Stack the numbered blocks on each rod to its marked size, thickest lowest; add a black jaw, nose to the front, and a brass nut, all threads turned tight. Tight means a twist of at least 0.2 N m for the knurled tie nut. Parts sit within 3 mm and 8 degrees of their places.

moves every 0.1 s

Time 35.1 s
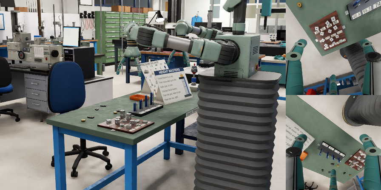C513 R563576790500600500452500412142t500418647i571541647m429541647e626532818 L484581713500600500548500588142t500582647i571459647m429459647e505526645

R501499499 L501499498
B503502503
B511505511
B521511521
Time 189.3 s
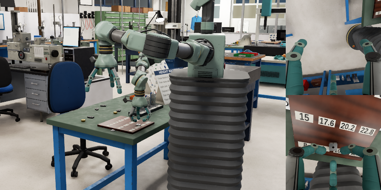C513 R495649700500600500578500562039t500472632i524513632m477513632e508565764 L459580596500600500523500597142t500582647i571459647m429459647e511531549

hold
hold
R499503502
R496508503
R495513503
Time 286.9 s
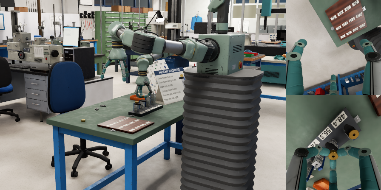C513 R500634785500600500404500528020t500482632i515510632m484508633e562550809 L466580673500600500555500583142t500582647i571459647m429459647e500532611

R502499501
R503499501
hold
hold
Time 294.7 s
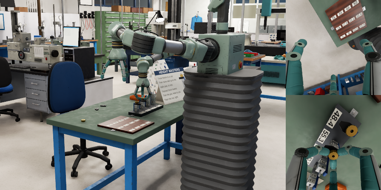C513 R500637785500600500412500548022t500481633i517510633m483510633e562550808 L466580673500600500555500583142t500582647i571459647m429459647e500532611

R502498501500531500500t500500499i498499499m502499498
R502499501500557500500t500503497i495497496m506497495
R502499501500572500500t500506495i491496493m509494492
R502499500500577500500t500507495i490496493m509494493e501513500
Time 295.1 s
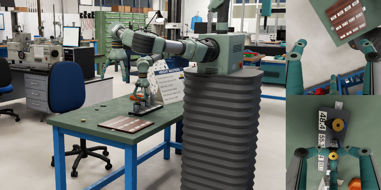C513 R500637785500600500453500588019t500482631i516508631m485509631e562551808 L466580673500600500555500583142t500582647i571459647m429459647e500532611

R502498500500579500500m508494495
R502498500500580501500t500506497i491496495
R502498500500580501500
R501498500500580501500
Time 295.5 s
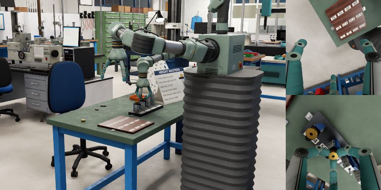C513 R500637785500600500527500596019t500482631i516508631m485509632e563555809 L466580673500600500555500583142t500582647i571459647m429459647e500532611

R501498500500580500500
R501498500500580500500
R501498500500580500500
R502498500500580500500
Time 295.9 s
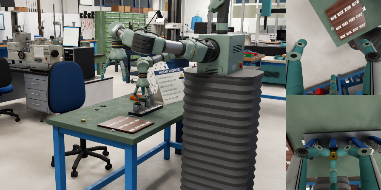C513 R500637785500600500595500530019t500482632i515509631m485509632e564558809 L466580673500600500555500583142t500582647i571459647m429459647e500532611

R502498501500580500500
R502498501500580500500t500505497i493496495m507495495
R502498501500580500500e502515498
R502498500500580500500
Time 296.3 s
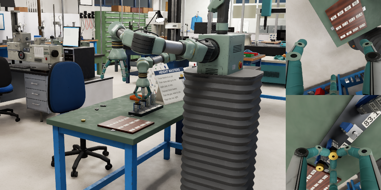C513 R500637785500600500584500446019t500482632i515508631m485509632e565561810 L466580673500600500555500583142t500582647i571459647m429459647e500532611

R502498500500580500500
R502498500500580500500
R502498501500580500500
R502498501500580500500
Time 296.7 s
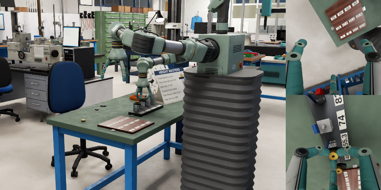C513 R500637785500600500512500401019t500482632i515508631m485509632e566566810 L466580673500600500555500583142t500582647i571459647m429459647e500532611

R502498501500580500500
R502498501500580500500e501519493
R502498500500580500500
R502499500500580500500
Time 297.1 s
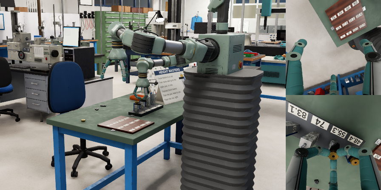C513 R500637785500600500439500421019t500482631i516509631m485509632e567572809 L466580673500600500555500583142t500582647i571459647m429459647e500532611

R502498500500580500500
R502498500500567500500t500502499i496498498m503497498
R502498500500544500500t500501500i499500500m500500501
R502498500500522500500t500498500i501501500m499501500
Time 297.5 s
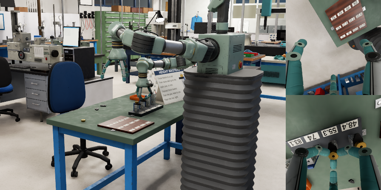C513 R500637785500600500401500484020t500482632i516509632m485509632e568576807 L466580673500600500555500583142t500582647i571459647m429459647e499532611

Rt500497500i502501500m498501500
Rt500497499i502501499m497501499
hold
Ri501501500
Rt500499501
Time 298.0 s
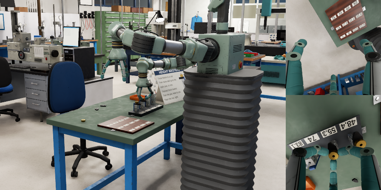C513 R500637785500600500400500492027t500478631i519510632m482511632e568577807 L466580673500600500555500583142t500582647i571459647m429459647e500532611

R501499500500496500500t500499501i501501501m499500501
R501499500500476500500t500499501
R501498500500452500500
R502498501500433500500
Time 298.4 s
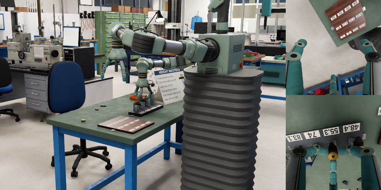C513 R500637785500600500407500462029t500477632i519511632m481511633e568575807 L466580673500600500555500583142t500582647i571459647m429459647e500532611

R502498501500424500500
R502499501500421500500
R501498500500420500500
R502498500499420500500
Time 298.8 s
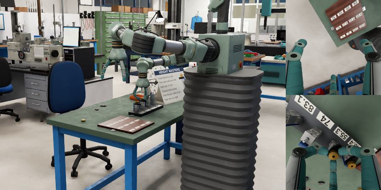C513 R500637785500600501469501405029t500477632i519511632m481511633e567570809 L466580673500600500555500583142t500582647i571459647m429459647e500532611

R501498500499420500500
R502498500500420500500
R502499500500420500500
R502498500500420500500
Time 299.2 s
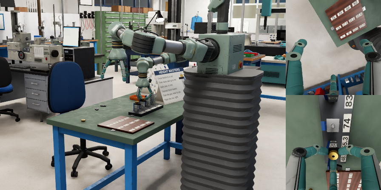C513 R500637785500600500554500416029t500477632i519511632m481511633e566564809 L466580673500600500555500583142t500582647i571459647m429459647e500532611

R502499500500420500500e496491498
R501498500500420500500
R502499500500419500500
R501498500499419500500
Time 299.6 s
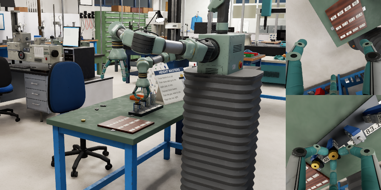C513 R500637785500600500597500477029t500477632i519511632m481511633e565560809 L466580673500600500555500583142t500582647i571459647m429459647e500532611

R502498501499420500500
R502499501500420500500
R502498501500420501500
R502499500500420500500
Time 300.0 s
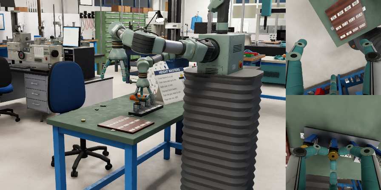C513 R501637785500600500572500569029t500477632i519511632m481511633e564557809 L466580673500600500555500583142t500582647i571459647m429459647e500532611

R502498500500420500500
R501499500500420500500
R501499500500419500500
R501498500500419500500
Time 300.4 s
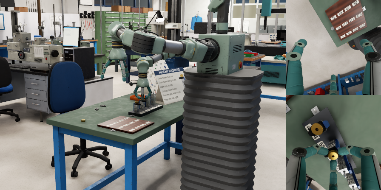C513 R500637785500600500492500600029t500477632i519511632m481511633e563553809 L466580673500600500555500583142t500582647i571459647m429459647e500532611

R502498500500419500500
R502498500500420500500
R502499500500424500500t500505500i497498500m504498500
R502499500500445500500i496498500
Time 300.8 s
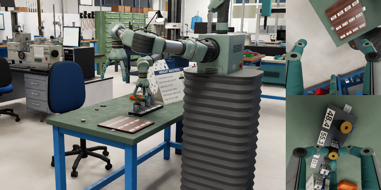C513 R500637785500600500425500566027t500478632i519511632m481511633e562550808 L466580673500600500555500583142t500582647i571459647m429459647e500532611

R502499500500474500500t500505500i496498500m504498500
R502498500500513500500t500501499i498499499m502499498
R502499501500546500500t500503497i494497496m506497495e501510500
R501499501499567500500t500506495i491494493m510494492
